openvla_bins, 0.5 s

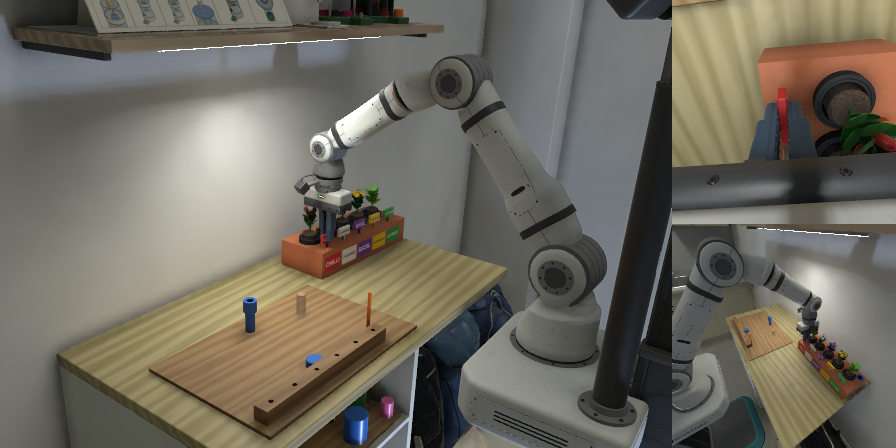R -21 28 1545, -2 93 37, -78 -24 57, 7. Base. Camera 665, 3 -94 -35

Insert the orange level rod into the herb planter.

128 128 128 128 128 128 42 128 128 128
